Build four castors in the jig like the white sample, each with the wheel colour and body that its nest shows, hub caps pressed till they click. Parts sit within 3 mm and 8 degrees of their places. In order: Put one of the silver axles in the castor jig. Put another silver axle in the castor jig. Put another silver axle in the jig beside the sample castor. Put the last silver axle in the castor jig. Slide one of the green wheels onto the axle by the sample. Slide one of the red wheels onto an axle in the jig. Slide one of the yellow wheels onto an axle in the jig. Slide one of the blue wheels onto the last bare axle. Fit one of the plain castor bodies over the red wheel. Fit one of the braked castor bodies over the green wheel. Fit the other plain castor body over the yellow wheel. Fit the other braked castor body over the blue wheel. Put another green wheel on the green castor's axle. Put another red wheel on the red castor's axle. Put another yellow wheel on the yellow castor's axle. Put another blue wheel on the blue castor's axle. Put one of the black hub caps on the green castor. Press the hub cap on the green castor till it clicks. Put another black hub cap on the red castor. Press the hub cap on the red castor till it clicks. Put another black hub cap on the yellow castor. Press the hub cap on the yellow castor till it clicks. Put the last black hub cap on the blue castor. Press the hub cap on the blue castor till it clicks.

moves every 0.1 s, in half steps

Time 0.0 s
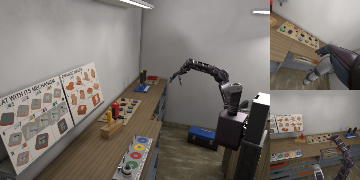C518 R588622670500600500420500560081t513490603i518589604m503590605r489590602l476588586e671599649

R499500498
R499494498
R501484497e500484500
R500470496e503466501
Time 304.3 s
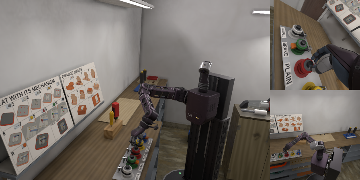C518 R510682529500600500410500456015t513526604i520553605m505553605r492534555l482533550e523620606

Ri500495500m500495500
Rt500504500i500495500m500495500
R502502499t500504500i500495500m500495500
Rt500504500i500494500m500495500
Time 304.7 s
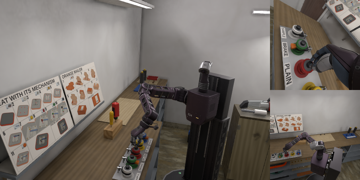C518 R510682529500600500410500456004t513530604i520547606m505547605r492534556l482533550e523620606

R504502500t500504500i500495500m500495500
R504502500t500504500
R504506500t500504500e501498497
R502512499t500504499i499497499m500498499e502500495
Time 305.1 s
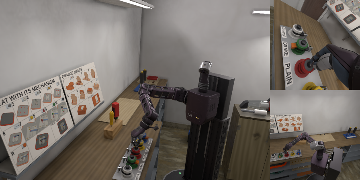C518 R510683529500600500410500456000t513534605i520543606m505542606r492534556l482533550e523620605

R502514499t500509497i498495498m499495498r500500498l500500498
R503520501t500508497m500497499l501500498
R503526501t501513495i498494498m500495498r500500497
R501528502t502515494i498493497m500495497l501500498
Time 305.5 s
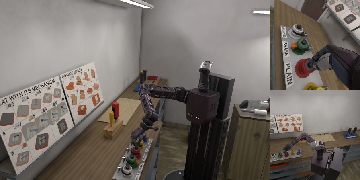C518 R510683529499600499410499456000t512535604i520542605m505540604r492534554l483533548e523620605

Rt502515494r500500498
Rt502514495r500500498l500500498
Rt502515494r500500498l500500498
hold
R501524502t502514494i498493497r500500498
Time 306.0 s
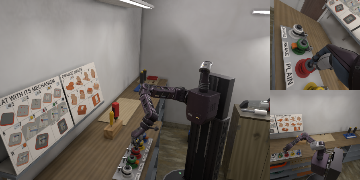C518 R510683529499600498410499456000t513535604i520542605m506540604r492533551l482533545e523620605

R499506503504498498500t501507497i499499499m500501499r500501500
R497484508504496498500t500492500i502511501m500513501r500500503l500500502
R492460529502496499500t499482500i501518500m500519501l500500503
R488442557t499481501i500517500m500518501l500499503
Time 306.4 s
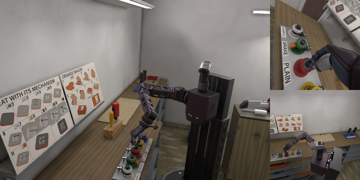C518 R510682530500600500411500455000t513534604i520546606m506546604r492534552l482533546e522618608

R488454588i499512499m499512500r500500502l500500501e486468589
R490474605500502500500m499506500r500500502l500500502
R492488611502504499500
R496492614502506499500
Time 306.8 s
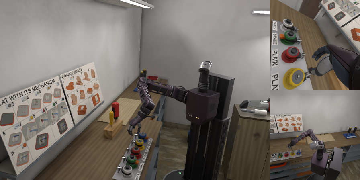C518 R506674552500600499410500456032t512517605i520562605m505562605r492533555l482532549e520614629

R500492614503506501500
R503494615e514508614
R505494614
R505494614
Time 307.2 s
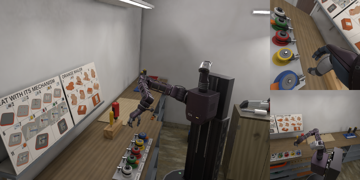C518 R506672572499600500409499458033t512517605i520562605m505562605r492533555l482532550e522616653

R503494615502498499500
R503494615
R501494611
R500494598500502500500
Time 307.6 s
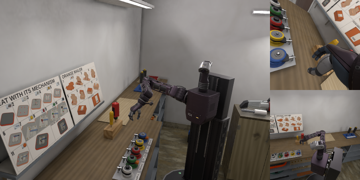C518 R506671599500600500410500457033t512517605i520562605m505562605r492533555l482532550e532627677

R499496565502504499500
R498498532502506499500
R498500514502508499500
R497500513500510500500
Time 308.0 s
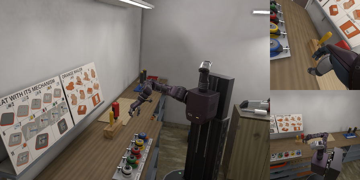C518 R506670609500600500408500460033t512517605i520562605m505562605r492533555l482532550e539633685

R498498514500508500500
R499498516500508500500
R500500513500508500500
R500500513500508500500
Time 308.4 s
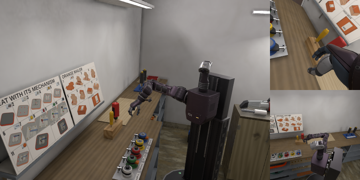C518 R505670612500600499406500466033t512517605i520562605m505562605r492533555l482532550e540634687

R498498514500508500500e508504507
R497498517500510500500
R498498519503512501500
R497498521503514501500e512492510
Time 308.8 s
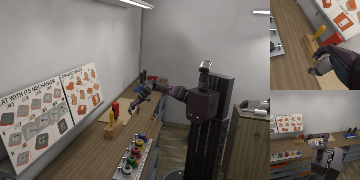C518 R505670616500600500404500473033t512517605i520562605m505562605r492533555l482532550e542634689

R496498520500514500500e512492512
R497500521500514500500e513496509
R494494523503516501500e512484512
R488496539503524501500e522462514
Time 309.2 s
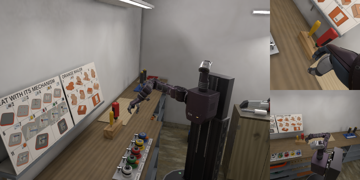C518 R504670621500600500402500483033t512517605i520562605m505562605r492533555l482532550e545632691

R481494556502534499500e527458518
R473492567500538500500e531454518
R463494570500538500500e530456516
R450496574500538500500e523454506
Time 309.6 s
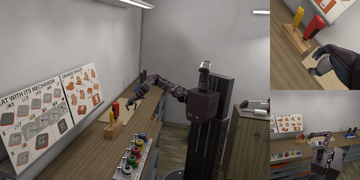C518 R499669632500600500400500504033t512517605i520562605m505562605r492533555l482532550e550623694

R435494577500536500500e515452499
R424494576501528502500e505458493
R416494570501522502500e492466484
R408496563501514502500e478492482
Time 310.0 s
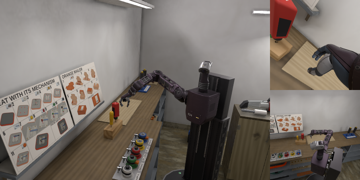C518 R485668648501600500404501527033t512517605i520562605m505562605r492533555l482532550e551614693

R403500557501510502500e464528482
R400506550
R401510544
R414516538503504501500
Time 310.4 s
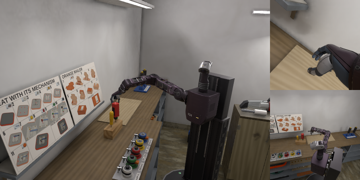C518 R462668661500600499406500533033t512517605i520562605m505562605r492533555l482532550e543625688

R428526531503512501500e447622452
R445532520500524500500e455590444
R459530507501532502500e461544448
R476532501503536501500e472508462
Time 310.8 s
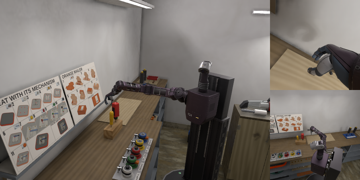C518 R450674666501600499412501547033t512517605i520562605m505562605r492533555l482532550e534643679

R486534498503538501500e476490469
R495536498501538502500e482486478
R499536498501538502500e482486478
R504538498500538500500e480488474
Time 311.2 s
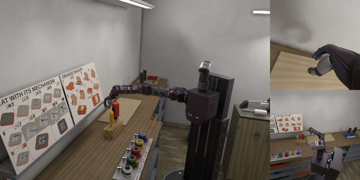C518 R448682666500600500428500569033t512517605i520562605m505562605r492533555l482532550e530641673

R504538498502538499500e477488467
R502536499502534499500e481490467
R502528499500528500500e483494470
R502516499500516500500
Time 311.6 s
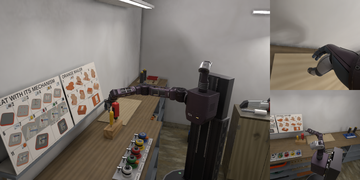C518 R448689666500600500445500584033t512517605i520562605m505562605r492533555l482532550e526639667

hold
hold
hold
B497497500
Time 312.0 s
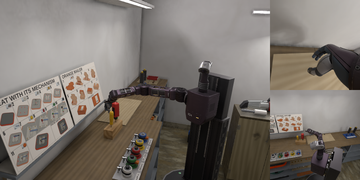C518 R448690666500600500449500586033t512517605i520562605m505562605r492533555l482532550e525639666

B490490500
B481481500
B471472501
B464465501
